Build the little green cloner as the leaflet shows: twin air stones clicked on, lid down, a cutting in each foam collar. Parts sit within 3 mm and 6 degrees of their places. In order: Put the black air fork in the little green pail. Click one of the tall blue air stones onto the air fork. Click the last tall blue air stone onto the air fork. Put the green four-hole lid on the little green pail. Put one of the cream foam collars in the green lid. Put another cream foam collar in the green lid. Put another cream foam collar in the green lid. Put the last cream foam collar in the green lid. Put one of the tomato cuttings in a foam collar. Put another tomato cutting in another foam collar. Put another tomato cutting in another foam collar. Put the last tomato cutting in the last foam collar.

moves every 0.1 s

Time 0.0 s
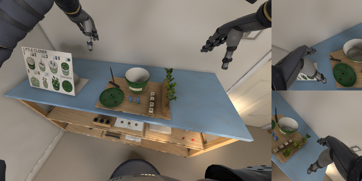C547 R573539328500600500493500600096t515488623i521606624m504606625r487607622l472604602e624500240 L454541365500600500507500400096t515512623i521394624m504394625r487393622l472396602e399531296

hold
Lm500502500
Li498500500m500519499r500511501l500502501
Li496500500m500544485r500542494l502524507
Li495500500m501554462r502563467l506554496
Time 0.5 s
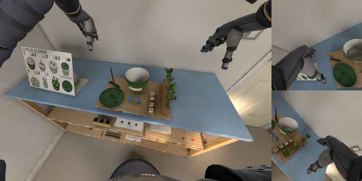C547 R573539328500600500493500600096t515488623i521606624m504606625r487607622l472604602e624500240 L454541365500600500507500400085t515512623i518395624m504430616r487425619l473412608e399530296

Lm502539457r503549448l507560468
Li498500500m502516470r502521458l505537455
Lm501504488l501510466
Lm500501494
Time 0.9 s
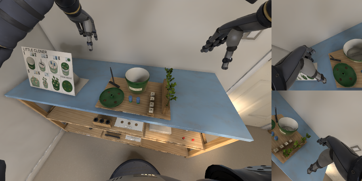C547 R573539328500600500493500600096t515488623i521606624m504606625r487607622l472604602e624500240 L454541365500600500507500400071t515512623i515395624m506456578r490460570l478462564e399531296

Lm500500496r500500498l500498495
Rm500498500 Lr500500498l500499497
Ri498500500m500481499r500489501l500498501 Lr500500498l501500498
Ri496500500m500456485r500458494l502476507 Lr500500498
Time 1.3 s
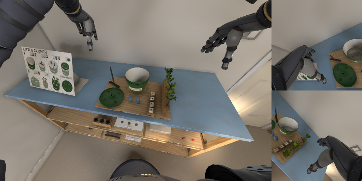C547 R573539328500600500493500600096t515488623i520606624m504593625r487598623l472602604e624500240 L454541365500600500507500400072t515512623i515394624m506456575r490461568l479461560e399531296

Ri495500500m502446462r502437467l506446496
Rm502461457r503451448l507440468
Ri498500500m502484470r502479458l505463455 Lr500499499
Rl501490466
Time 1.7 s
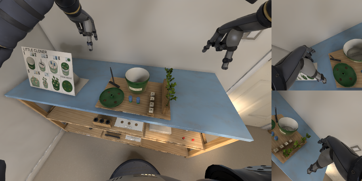C547 R573539328500600500493500600071t515488623i516605624m506544579r490539572l479537569e624500240 L454541365500600500507500400072t515512623i515394624m506456575r490460567l479461560e399531296

Rm500499494
Rm500500496r500500498l500502495
R501500500r500500498l500501497
R504500500500501501500r500500498l501500498
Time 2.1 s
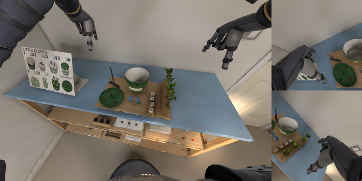C547 R573539328500600500493500600072t515488623i515606624m506544575r490539569l478539560e624500240 L454541365500600500507500400072t515512623i515394624m506456575r490460567l479461560e399531296

R510500500501503502500r500500498
R516500500501504502500
R522501500501505503500
R527503501502506504500r500501499
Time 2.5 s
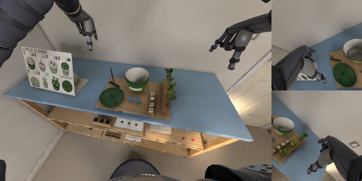C547 R581539328495600502500498600072t515488623i515606624m506544575r490539567l479539560e628505238 L454541365500600500507500400072t515512623i515394624m506456575r490460567l479461560e399531296

R530506501502507505500
R530509501501508506500
R529513502500508507500
R526517505500507507500e514538502
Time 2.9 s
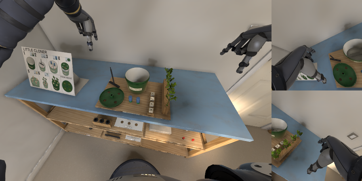C547 R593544329486599505511497599072t515488623i515606624m506544575r490540567l479539560e634519235 L454541365500600500507500400072t515512623i515394624m506456575r490460567l479461560e399531296

R521521507499505507500e513542508
R514524510498503507500e511544513
R505526513498502506500e507542521
R496527516498500505500e505540527
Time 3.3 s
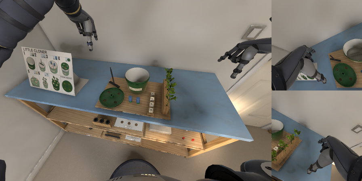C547 R597555334475597503516501599072t515488623i515606624m506544575r490540567l479539560e639538241 L454541365500600500507500400072t515512623i515394624m506456575r490460567l479461560e399531296

R487525519497498503500e500538533
R479521522497497501500e495532539 Le501500500
R473517523498496499500e492525542
R468511523499494497500e488518544
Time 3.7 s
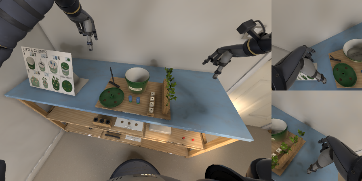C547 R588563343474597498510505599072t515488623i515606624m506544575r490540567l479539560e637551257 L454541365500600500507500400072t515512623i515394624m506456575r490460567l479461560e399530296

R465508521499493496500e486511542
R463503520500494494500e484503541
R464499518501494492500e482498540
R466496515502494492500e482494535
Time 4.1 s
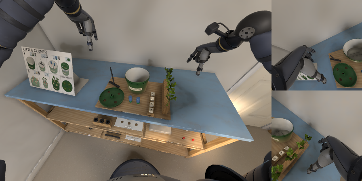C547 R573564352484599496501504600072t515488623i515606624m506544575r490540567l479539560e631553275 L454541365500600500507500400072t515512623i515394624m506456575r490460567l479461560e399530296

R470494512502495492500e482491531
R474492510503496492500e483488526
R478492508503497492500e486489521
R482494506502497494500e488491517
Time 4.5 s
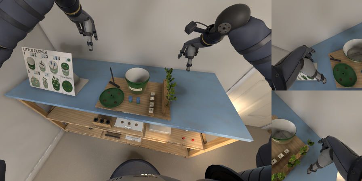C547 R562561356496600499495501600072t515488623i515606624m506544575r490540567l479539560e624549287 L454541365500600500507500400072t515512623i515394624m506456575r490460567l479461560e399530296

R487496503502498495500e490492511
R492496502
R497498501501500499500
hold
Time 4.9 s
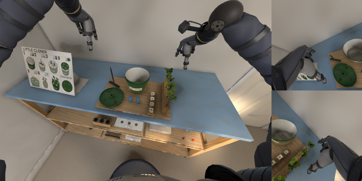C547 R560560358500600500494500600072t515488623i515606624m506544575r490540567l479539560e621547290 L454541365500600500507500400072t515512623i515394624m506456575r490460567l479461560e399530296

hold
hold
Rt500501500i500499500 Lt500499500i500501500
Rt500509502i500491502 L501504504500502500500t500491502i500509502
R500500499499499500500t500512501i500488501 L502510509500505500500t500488501i500512501
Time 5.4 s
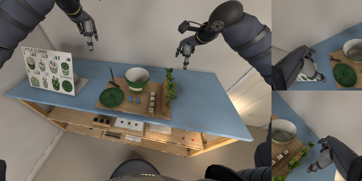C547 R560560357500600500494500600063t515493624i515599625m506544575r490540567l479539560e621547291 L454542366500600500505500400063t515507624i515401625m506456575r490460567l479461560e399531296

Rt500514501i500485501 L504521517501511500500t500486501i500515501
R500500500500500500500t500511500i500488500 L505531524501516500500t500489500i500512500
Rt500511500i500488500 L505538526501518499500t500489500i500512500
Rt500511500i500489500 L505540525501518499500t500488500i500512500
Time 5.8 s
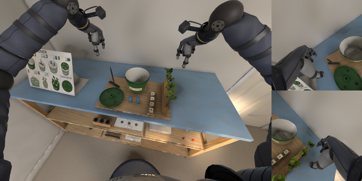C547 R560560357500600500494500600039t515509625i515582625m506544575r490540567l479539560e621547290 L456556376501600501481501402039t515491625i515418625m506456575r490460567l479461560e400539298

Rt500510500i500495500 L505541523501518500500t500489500i500510500
Rt500503500i500497500 L505541522502518500500t500491500i500505500
Rt500502500 L504539519502518499500t500499500i500504500r500500499e504521503
Ri500497500r500500499 L503537516501518499500t500489498i501515497m500500497r500500497l500499498e505519502
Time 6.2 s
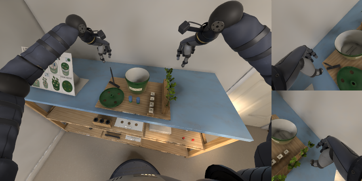C547 R560561357500600500494500600031t515515625i515578625m506544575r490540567l479539560e621547290 L458574385501600502455502411026t515482625i515427625m506456574r490460566l479461560e402550300

Rt500508499i500490499m500500498r500500498l500501498 L502535513501517499500t500499500i500502500m500500499r500500499l500499500e507517504
Rt500503500i500497500m500500499r500500499l500501500 L502533511501516500500i500496500m500500501r500500501
Rt500499500i500503500m500500501 L501523507501510500500t500503500i499493501l500500501
R500499500m500500501r500500501l500500501 L501513502t500501500m500500501
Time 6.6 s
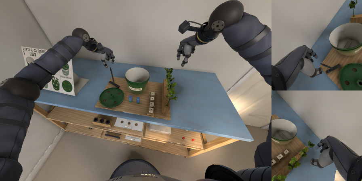C547 R560560357500600500494500600027t515518624i516575625m506544574r490540566l479540559e621547290 L459585389502600502439503420024t515480624i515427625m506456574r490460566l479461560e406555302

Rt500498500 L500506499
hold
hold
hold
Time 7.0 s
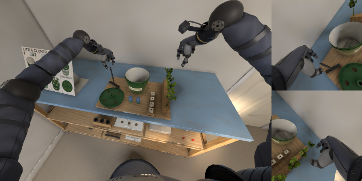C547 R560560357500600500494500600029t515516624i515577625m506544574r490540566l479539560e621547290 L459586389502600503440503420024t515481624i515426625m506456574r490460566l479461560e406557302

hold
hold
hold
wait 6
L500508499t500494500i500504500
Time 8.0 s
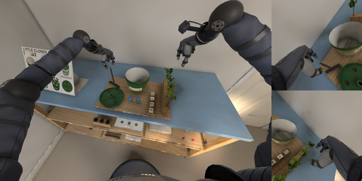C547 R560560357500600500494500600029t515516624i515577625m506544574r490540566l479539560e621547290 L459586389502600503440503420024t515480624i515426625m506456574r490460566l479461560e405556302

L501517499
L500522499t500495500i500504500
L500521500t500496500i500504500
L500515500t500496500i500504500
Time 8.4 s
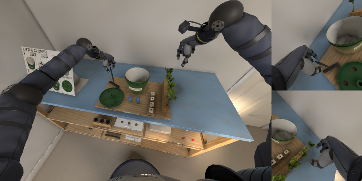C547 R560560357500600500494500600029t515516624i515577625m506544574r490540566l479539560e621547290 L459595389502600502440503420014t515473624i515432625m506456574r490460566l479461560e405561301

L500509500t500496500i500505500
L500504500t500496500i500505500
Lt500496500i500505500
Lt499496500i500505500
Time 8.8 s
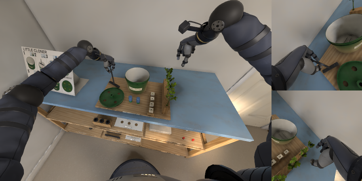C547 R560560357500600500494500600029t515516624i515577625m506544574r490540566l479539560e621547290 L459597389502600503440503420006t515469624i515438625m506456574r490460566l479461560e405562301

Lt499496500i500505500
Lt500496500i501505500
Lt500495500i500505500
Lt500495500i500505500
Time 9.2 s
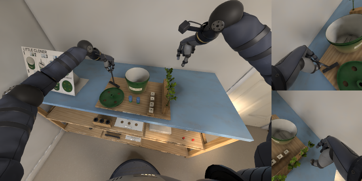C547 R560560357500600500494500600029t515516624i515577625m506544574r490540566l479539560e621547290 L459597389502600503440503420000t515465625i516442626m506456574r490460566l479461560e405562301

L500498500t500497499i500504499
L500489500t501492497i502509496m500500498r500500498l500500498
L500476500t502487495i503514494m500500497r500500497l501500497
L503460500t502486495m500500497r500500497
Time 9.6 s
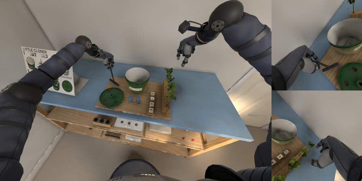C547 R560560357500600500494500600029t515516624i515577625m506544574r490540566l479539560e621547290 L459590389502600503440503420000t515464624i517444625m506456572r490460564l479461557e405560301

L505449499t502485495i502513495m500500497r500500497l501499497e505472506
L507445499m500500497r500500497e507468506
L510446499m500500497r500500497l500500498
L517449499m500500497r500500497l500500498
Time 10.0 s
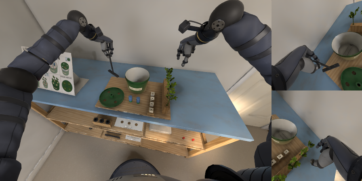C547 R560560357500600500494500600029t515516624i515577625m506544574r490540566l479539560e621547291 L462569389502600503440503420000t515463624i517444625m506456569r490460561l479460555e409547304

L526453499
L537464498m500500497r500499497l500499498
L546474497500499500500
L552483499498496501500m500500497l500499498
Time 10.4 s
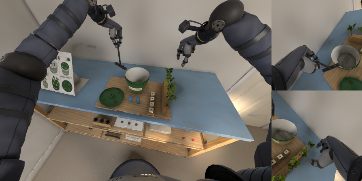C547 R560560357500600500494500600029t515516624i515577625m506544574r490540566l479539560e621547291 L477553388502600503440503420000t515463624i517444625m506456565r490459558l478459552e421537308

L553490502496493501500t503486495m500499498r500499499
L553498506493489501500
L550507508490486502500e568478500
L539523506490485502500m500500499r499499499e559485498
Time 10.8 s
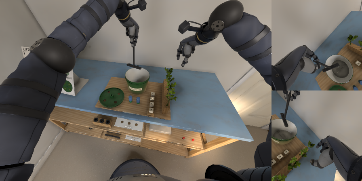C547 R560560357500600500494500600029t515516624i515577625m506544574r490540566l479539560e621547290 L502554389500599489455491411000t515463624i517444625m506455563r490458557l478458551e446530310

L525536505491485502500e546501495
L511548504492487502500e530516499
L503552504493489501500e515522501
L499550502495491501500
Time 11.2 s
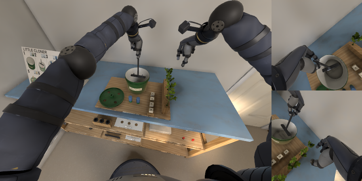C547 R560560357500600500494500600029t515516624i515577625m506544574r490540566l479539560e621547290 L507571390501598479471480406000t515463624i517444625m506455563r490458556l478458551e461534309

L499544501496493501500
L500535500
L501526499
L499518500
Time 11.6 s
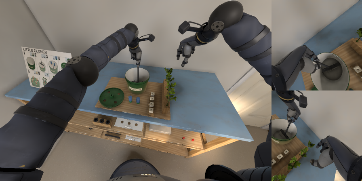C547 R560560357500600500494500600029t515516624i515577625m506544574r490540566l479539560e621547290 L507588390501597475477476406000t515463624i517444625m506455563r490458556l478458551e460542311

L499512500
L500505500
hold
hold
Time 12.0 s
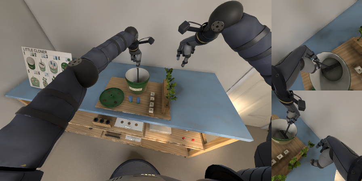C547 R560560357500600500494500600029t515516624i515577625m506544574r490540566l479539560e621547290 L507591390501597475478476406000t515463624i517444625m506455563r490458556l478458551e459544311

hold
hold
L499503498499497500500
L499505497499494501500
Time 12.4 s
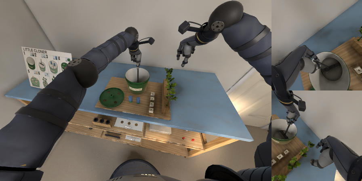C547 R560560357500600500494500600029t515516624i515577625m506544574r490540566l479539560e621547290 L507591390502597475480475405000t515463624i517444625m506455563r490458556l478458551e459544311

L498506497499494502500
L499506496498494502500
L499507497
L499507499
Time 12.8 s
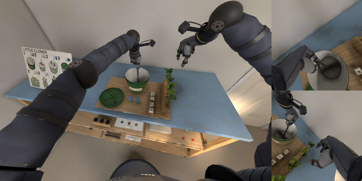C547 R560560357500600500494500600029t515516624i515577625m506544574r490540566l479539560e621547290 L507594389502596473487473404000t515463624i517444625m506455563r490458556l478458551e459546311

L497504501
L495501501t504486495r500499500
L496500501501500502500
L499500500501500503500
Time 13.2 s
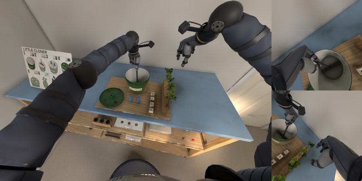C547 R560560357500600500494500600029t515516624i515577625m506544574r490540566l479539560e621547290 L505595389500596474488474404000t516463624i517444625m506455563r490457556l478458551e458546311

L504501501501500504500
L505502502501500505500
L506501501502500504500
L505501500504500502500
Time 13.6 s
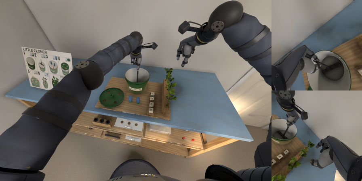C547 R560560357500600500494500600029t515516624i515577625m506544574r490540566l479539560e621547290 L507596390495597475489475404000t517463624i517444625m506455563r490457556l478458551e463546310

L501500497507500500500
L497499491508500499500e458495506
L496499486510500498500e452494503
L497500483511500497500
